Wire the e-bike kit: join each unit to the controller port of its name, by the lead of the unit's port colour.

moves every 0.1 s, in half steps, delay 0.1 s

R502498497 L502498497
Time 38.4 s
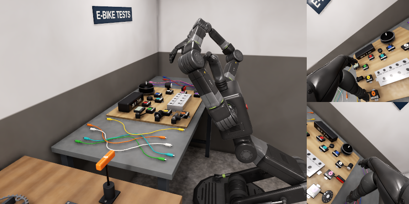C520 R568571694500600500403500523096t515488623i521606624m504606625r487607622l472604602e647576684 L541564600500600500597500477096t515512623i521394624m504394625r487393622l472396602e544552527

Lm500502500
Li498500500m500519499r500511501l500502501
R501496498 Li496500500m500544485r500542494l502524507
Li495500500m502555462r502563467l506554496
Lm502541456r503550448l507561468
Li498500500m502517469r502523457l505538455
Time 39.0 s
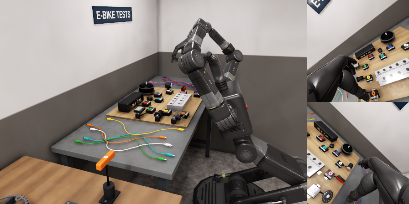C520 R568571695500600500403500523096t515488623i521606624m504606625r487607622l472604602e647576684 L541564600500600500597500477073t515512623i516395624m505453591r489457590l477451597e544552527

Ll501511465
Lm500501494l500500486
Lm500500496r500500498l501500497
Rm500498500 Lr500500498l501500498
Ri498500500m500481499r500489501l500498501 Lr500500498
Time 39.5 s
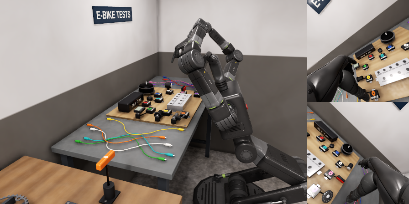C520 R568571695500600500403500523096t515488623i521606624m504606625r487607622l472604602e647576684 L541564600500600500597500477072t515512623i515394624m506456575r490461569l479462563e544552527

Ri496500500m500456485r500458494l502476507 Lr500500498
Ri495500500m502445462r502437467l506446496 Ll500500499
Rm502459456r503450448l507439468 Lr500500499
Ri498500500m502483469l505462455 Lr500499499l500499499
Rl501489465
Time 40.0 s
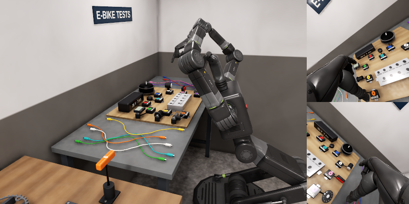C520 R568571695500600500403500523071t515488623i516604624m506544581r490540575l479538577e647576684 L541564600500600500597500477072t515512623i515394624m506456575r490461567l479462561e544552527

Rm500499494l500500486 Lr500499499
Rm500500496r500500495l501500495
R502494497l501501496 L502494497
R505488496r500501497l500501497e502496504 L505488496e503490502
R508478495502500501500e505486508 L507478497e506480502
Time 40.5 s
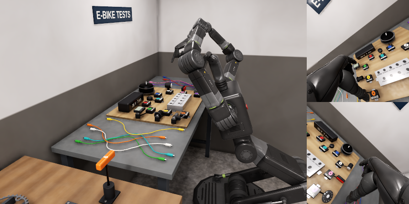C520 R568570695500600500403500523072t515488623i515605624m506544575r490540567l479539560e646575684 L541563600500600500597500477072t515512623i515394624m506456575r490460566l479461560e544551527

R508466495e509474508 L509468497501500503500e507468500
R508458495501500503500e510462506 L507460497e508462498
R505452496e511452505 L505454496e511454498
R502448497e509444504 L500446496e513450499
R501440498e507436500 L502440497e517446499
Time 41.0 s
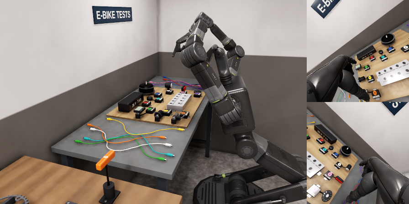C520 R570560694499600500403499523072t515488623i515605624m506544575r490541566l479539560e649565685 L542553600499600500597501477072t515512623i515394624m506456575r490460566l479461560e547541526

R501438498e508436498 L502440497e517448499
R501444498e510440499 L502446497e516450498
R500450496e510444499 L501450498502500501500e513452499
R499454497e511448502 L499454497e511452498
R499454497e511448502 L499454497e511452498
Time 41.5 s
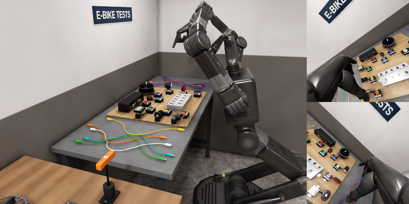C520 R570547694499600500403499523072t515488623i515605624m506544575r490541566l479539560e651550684 L543540600499600500597501477072t515512623i515394624m506456575r490460566l479461560e550529526

R499452497e510446499 L499452497e513450499
R499450497e508444498 L499450497e514452500
R499450497e508446498 L499454497e513454501
R498454499e507450500 L498456499e512456500
R498456499e507452500 L497458498500500500500e512456500
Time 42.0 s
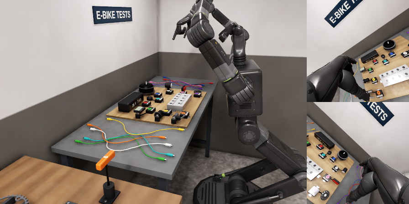C520 R570535694499600500403499523072t515488623i515605624m506544575r490541566l479539560e653537684 L543528600499600500597501477072t515512623i515394624m506456575r490460566l479461560e553518525

R498458499e507452500 L497456498e512456500
R498456499e504452500 L498458496e509456501
R498456496e504452500 L498456496e509456501
R498452496e503450499 L498454496e511456502
R497454498e504450498 L497454498e511456502
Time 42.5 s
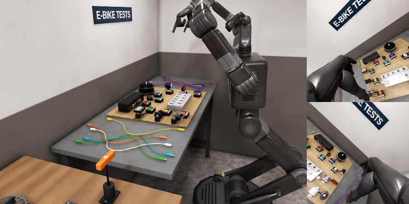C520 R569525694499600500403499523072t515488623i515605624m506544575r490541566l479539560e654525683 L542518600499600500597501477072t515512623i515394624m506456575r490460566l479461560e555507524

R497454498e503450499 L498456499e509456504
R497458498e503454502 L498458499e506456502
R497456498e502452501 L497456498e506456502
R498454499e502452501 L497454498e508456503
R497454498e500452500 L495454497501500498500e507456504
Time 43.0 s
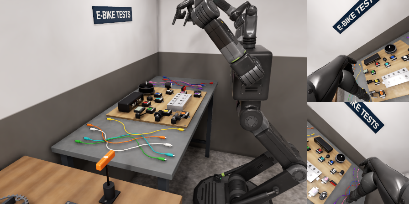C520 R569515694499600500403499523072t515488623i515606624m506544575r490541566l479539560e655512683 L542508600499600500597501477072t515512623i515394624m506456575r490460566l479461560e557497524

R497454498501500498500e500452500 L497456498e507456504
R497456498e499454502 L497458498e505456503
R497454498e499454502 L497458498e505456503
R497454498e501456503 L497456498e504456505
R497456498e502456501 L497456498498500499500e504456505
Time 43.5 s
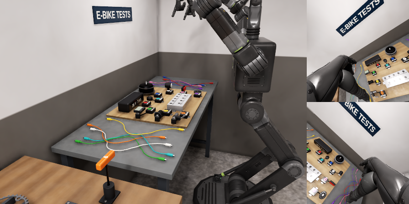C520 R569504694500600500403500523072t515488623i515605624m506544575r490541566l479539560e655501683 L542497600499600500597501477072t515512623i515394624m506456575r490460566l479461560e558486524

R497454498e501456503 L497454498e504454505
R497456498e501456503 L497456498e502454504
R497460498e501460506 L497460498e497456501
R498466496e503466507 L497468498e496462500
R499474497e500476507 L498476496e496472500
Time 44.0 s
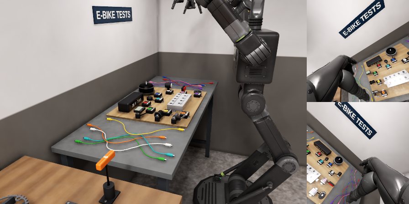C520 R568495695500600500403500523072t515488623i515605624m506544575r490541566l479539560e655490684 L541488600500600500597500477072t515512623i515394624m506456575r490460566l479461560e558476524

R499484497498500499500e500488504 L499484497e499484502
R499492497
hold
L499498497
hold
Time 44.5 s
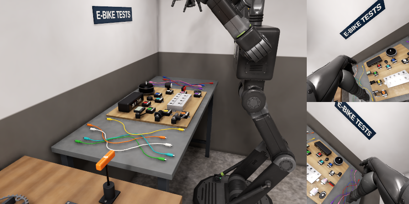C520 R568493695500600500403500523072t515488623i515605624m506544575r490541566l479539560e655489684 L541486600500600500597500477072t515512623i515394624m506456575r490460566l479461560e557474524

hold
B500499499
B503492495
B507480488
B510467480
B512458474
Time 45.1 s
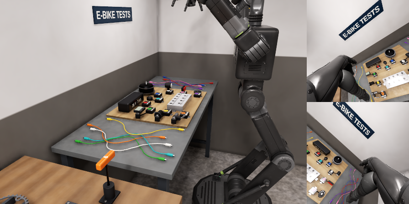C520 R572492701500600500403500526072t515488623i515605624m506544575r490541566l479539560e658489691 L541486607500600501597500474072t515512623i515394624m506456575r490460566l479461560e556474534

B514452471
B515451470
B514455472
B512462477
B508473483
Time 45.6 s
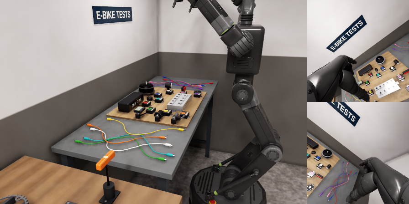C520 R585493735500600499407500536072t515488623i515605624m506544575r490541566l479539560e670488711 L546486645500600499593500464072t515512623i515394624m506456575r490460566l479461560e552474565

B504486491
hold
hold
hold
R501500506
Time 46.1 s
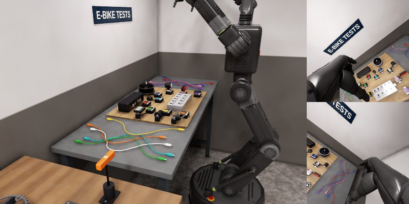C520 R587492735500600500407500537072t515488623i515605624m506544575r490541566l479539560e672488714 L546486646500600500593500463072t515512623i515394624m506456575r490460566l479461560e551474569

hold
hold
hold
hold
hold
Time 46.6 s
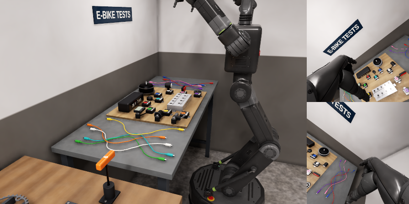C520 R588493738500600499407500537072t515488623i515605624m506544575r490541566l479539560e672488714 L547486648500600499593500463072t515512623i515394624m506456575r490460566l479461560e552474570

hold
hold
hold
L502502501499500497500
L503506502500502496500
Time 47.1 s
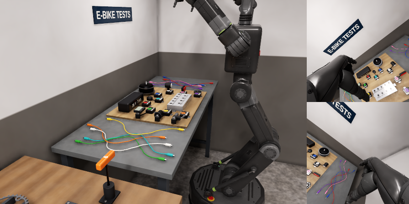C520 R588493737500600500407500537072t515488623i515605624m506544575r490541566l479539560e672488714 L547486648500600500593500463072t515512623i515394624m506456575r490460566l479461560e552474570

L506512502501502491500
L509516504501502487500e498504503
L513520506501504484500e497504505
L518524509501504479500e494506506
L523528512502504475500e490512508
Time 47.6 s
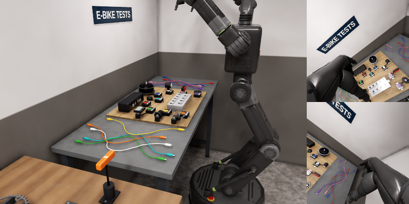C520 R588493737500600500407500537072t515488623i515605624m506544575r490541566l479539560e672488714 L550490650511599500591490460072t515512623i515394624m506456575r490460566l479461560e550475570

L526532515502504471500e490514508
L529534514502506468500e487516509
L535534513502504463500e486516507
L542534513501504458500e485518509
L546534513501502453500e484520511
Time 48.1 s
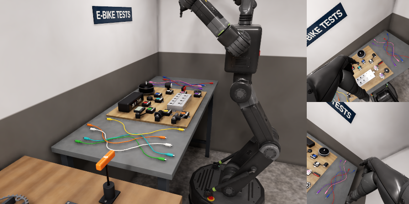C520 R588493737500600500407500537072t515488623i515605624m506544575r490541566l479539560e672488714 L559499654539592500583465457072t515512623i515394624m506456575r490460566l479461560e547479572

L551530514501502451500e482522512
L556526512499500447500e481526511
L559518512497498441500e481526511
L559512512497496438500e481530511
L559504512496494433500e479532510
